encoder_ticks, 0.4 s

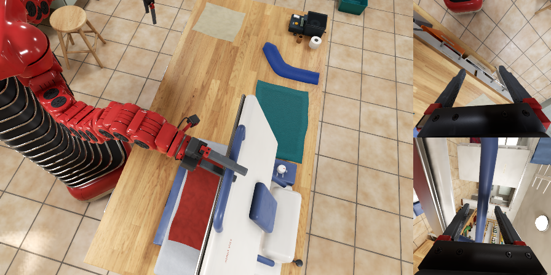R joints 86 35 -11 10 14 -22 85, 475 -865 1456, 59 -77 -24, 17 -17 97, 60. L joints 52 35 -34 3 14 -36 19, 654 169 1058, 0 0 -100, 0 100 0, 80. Torso joints 723. Camera 293 -1001 2096, 24 36 -90, 87 -49 3
3027,2447,1919,2156,2209,1799,3018,60,2644,2444,1665,2088,2209,1635,2265,80,723

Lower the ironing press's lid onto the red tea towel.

3025,2448,1920,2155,2209,1800,3017,54,2641,2444,1666,2087,2209,1635,2265,80,723
